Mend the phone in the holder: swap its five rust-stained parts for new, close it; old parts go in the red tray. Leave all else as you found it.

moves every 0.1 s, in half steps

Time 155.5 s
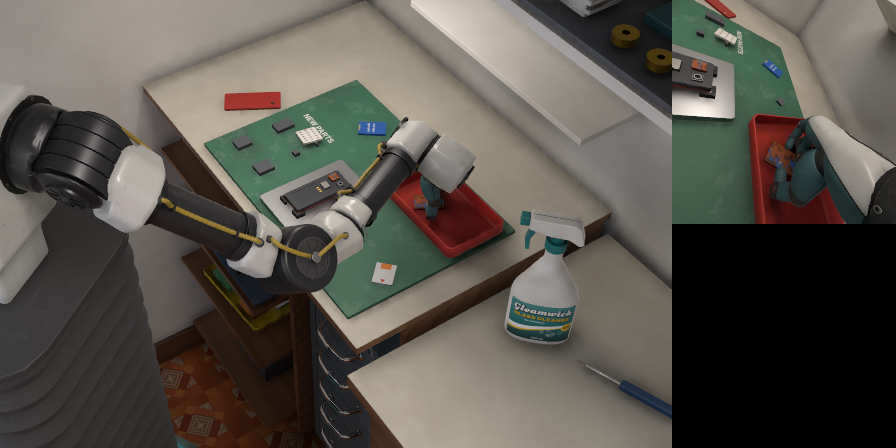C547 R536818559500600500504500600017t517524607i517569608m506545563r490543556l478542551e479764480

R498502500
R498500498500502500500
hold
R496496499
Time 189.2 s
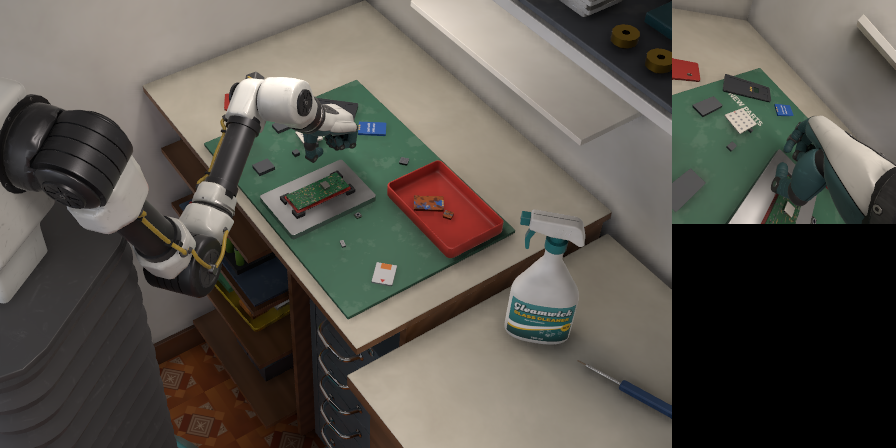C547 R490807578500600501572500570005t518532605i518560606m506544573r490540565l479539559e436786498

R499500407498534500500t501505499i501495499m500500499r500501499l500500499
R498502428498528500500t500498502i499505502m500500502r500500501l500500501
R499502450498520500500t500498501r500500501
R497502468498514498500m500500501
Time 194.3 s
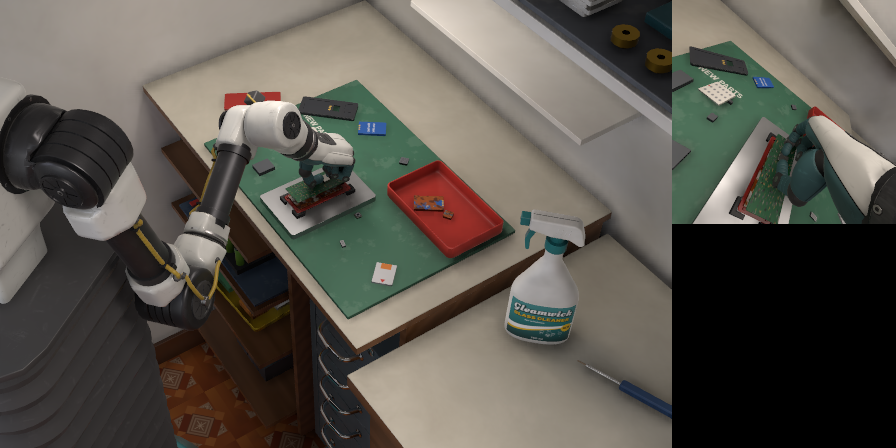C547 R490809564500600500583500555001t518534606i519556608m506545562r490543556l478542551e434790485

R498482500
R498482500
hold
hold
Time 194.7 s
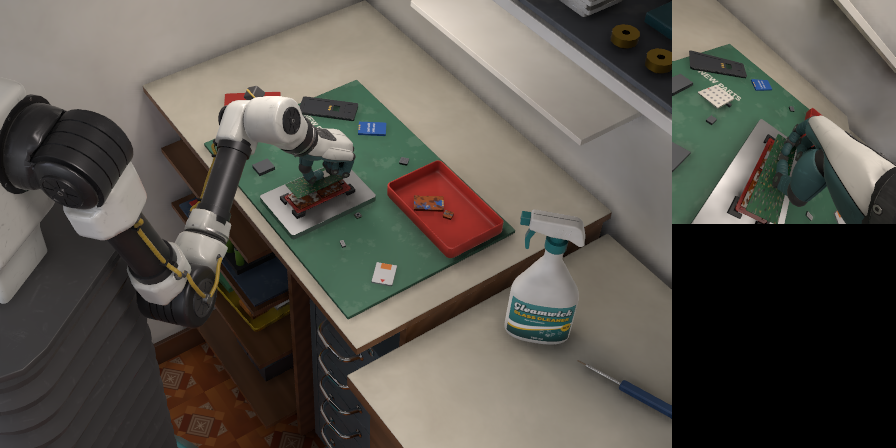C547 R490806564500600500583500555001t518534606i519556608m506545562r490543556l478542551e434789486

hold
R495504521t501513493i502486491
R490510544t501511494i502488492
R484518573t500509495i501490493
R482524587t500508495i501491494
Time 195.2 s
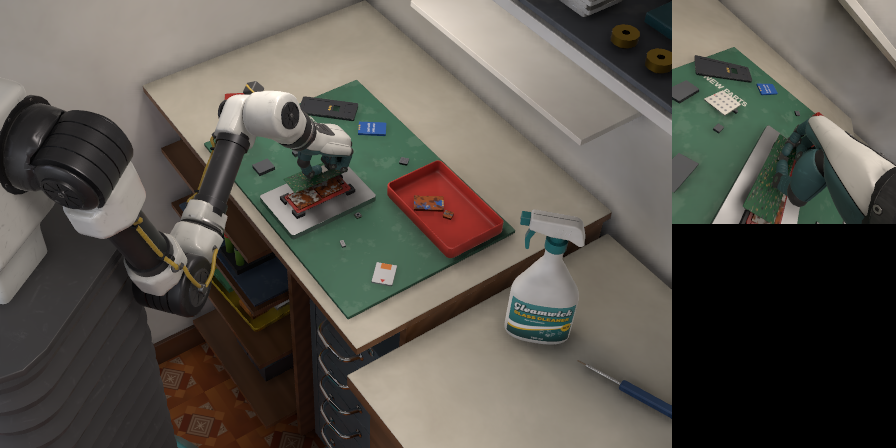C547 R489808569500600500583500555002t518534607i518556608m506545562r490543556l478542551e431789493

R482524587t500507496i502491495
R486522575i502492495
R491522548
R493524525t500506497
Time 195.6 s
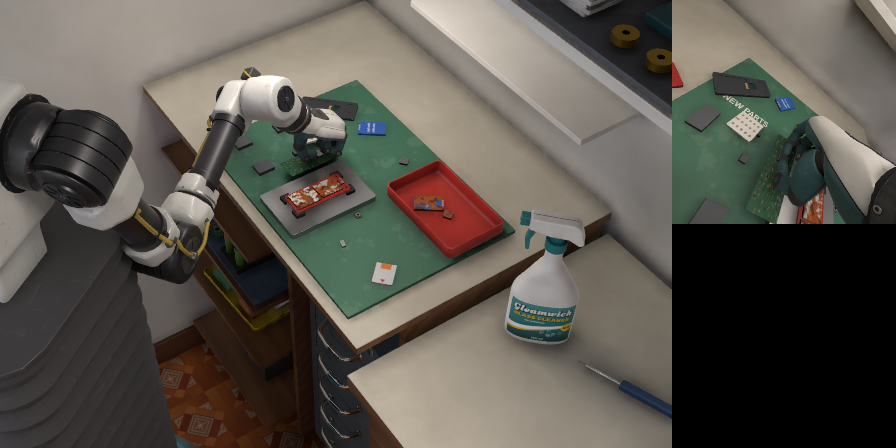C547 R486813585500600499583500555002t518534606i519556608m506545562r490543556l478542551e427785505

R493524511i501493496
R497518507
R497512505
R498508502t500505497
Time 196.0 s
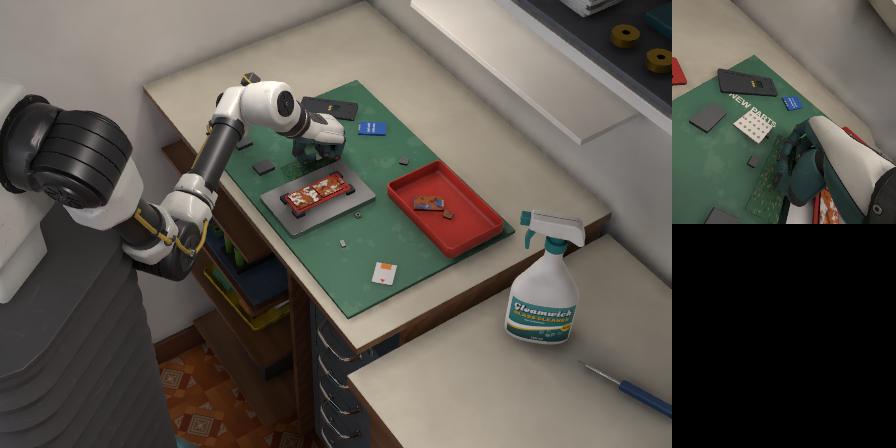C547 R486818588500600500583500555002t518534607i519556608m506545562r490543556l478542551e427785506

R496504501
hold
R498498498
hold
hold
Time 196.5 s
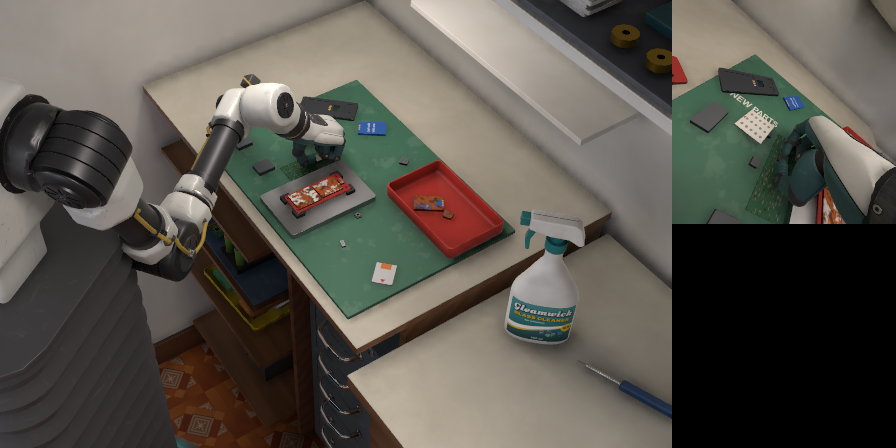C547 R486819588500600500583500555002t518534606i519557608m506545562r490543556l478542551e427785506

Rt500503499i500497498
Rt500501500i500499500
Rt500498500i500502500
Rt500495500i500504500
Rt499489500i499513500m500499503r500499502l500499501
Rt499486501i498516499m500499506r500496504l501497503
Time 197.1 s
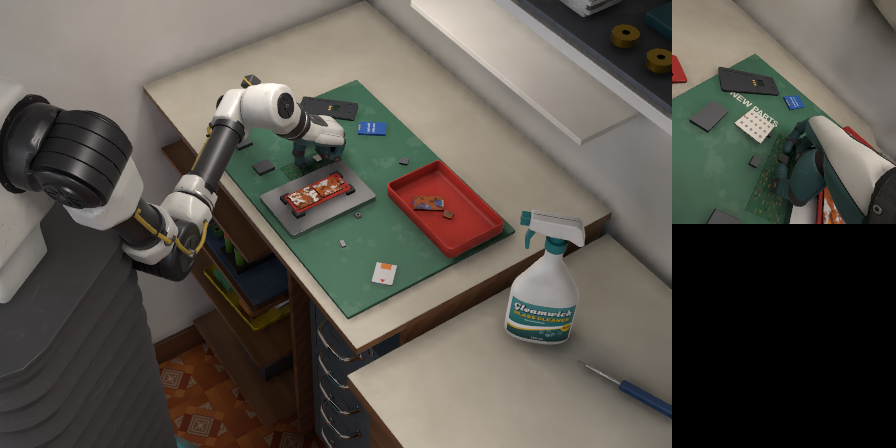C547 R486819588500600500583500555013t517526607i518565608m506545564r490543557l478541551e427785505

Rt499492501r500499505l500499504
Rt499497500m500500506r500499503l500499503
Ri499501500m500500506r500501505l500501504
Rm500499505l501499504
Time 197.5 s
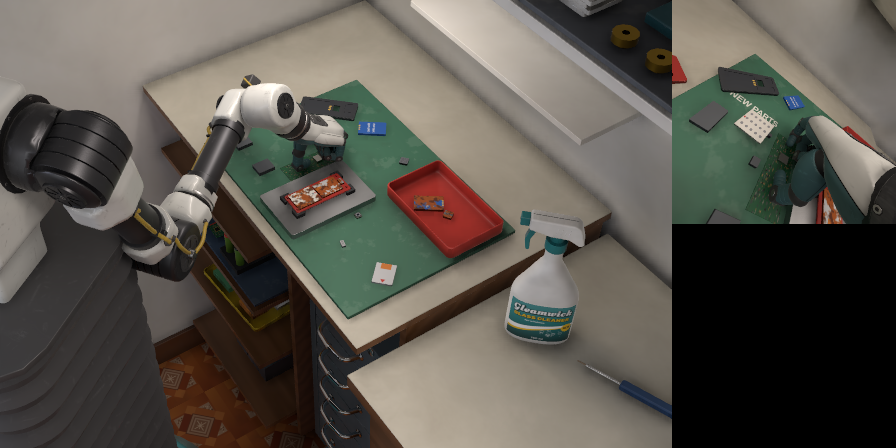C547 R486819588500600500583500555023t516520607i517574607m506544572r490541562l478540556e427785505

R498494500i500499500l501499504
R498492500r500500502
R498486500
R496480499r500499501
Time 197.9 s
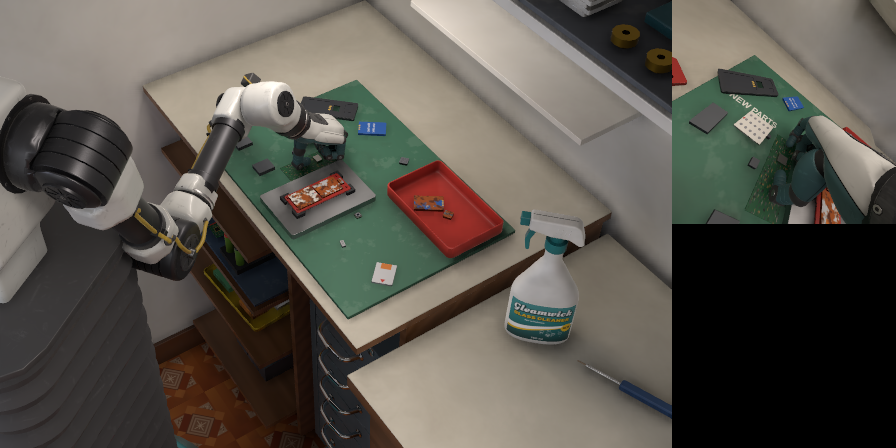C547 R486818588500600500583500555023t516520607i517573607m506543574r490541565l479539559e427785506

R499474492500486500500r500499501
R501472482500464500500
R506472469500442498500
R505474463500428500500
